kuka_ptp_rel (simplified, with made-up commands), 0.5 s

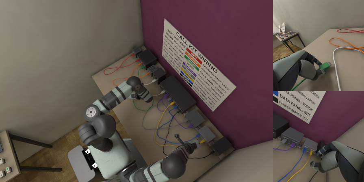R joints 147 8 1 130 6 24 18, 481 -218 209, 9 21 -97, 94 -33 1, 12, tips 12 22 104, 12 57 105, 6 37 62, -8 34 55. L joints 98 7 15 91 61 -23 147, 382 367 27, 21 45 -87, 91 -42 0, 5, tips 13 -27 104, 13 -51 105, 5 -37 55, -8 -34 49. Torso joints 809. Base. Camera 181 -236 1411, 16 39 -91, 83 -55 -9

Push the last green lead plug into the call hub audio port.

R: PTP_REL {A1 -0.03, A2 -0.09, A3 0.07, A4 -0.08, A5 0.06, A6 -0.08, A7 0.10}
R: GRIP(12.7)
L: PTP_REL {A1 7.61, A2 -8.92, A3 0.85, A4 9.49, A5 0.14, A6 10.78, A7 -8.82}
L: GRIP(0.0)
L: SET_middle({middle_x 0.0, middle_y -0.5, middle_z -1.4})
L: SET_ring({ring_x 0.0, ring_y -1.3, ring_z -1.2})
